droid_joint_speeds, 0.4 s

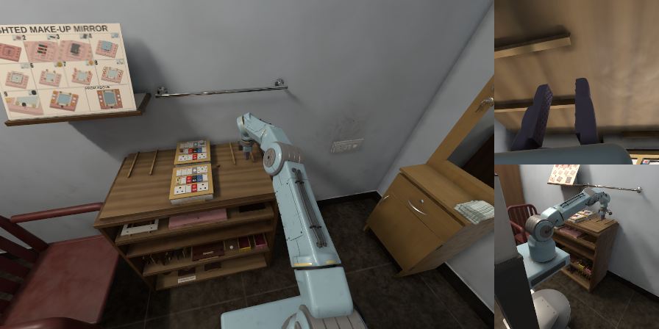R joints 5 67 25 40 -49 85 -103, 784 26 844, 9 0 -100, -100 0 -9, 28. Torso joints 439. Base. Head -11 40. Camera 24 167 1437, 76 -14 -64, -19 -98 0

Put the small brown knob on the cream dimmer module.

[0.00, 0.00, 0.00, 0.00, 0.00, 0.00, -0.01, 0.62, 0.000, -0.003, 0.223, 0.003, 0.00, 0.00]
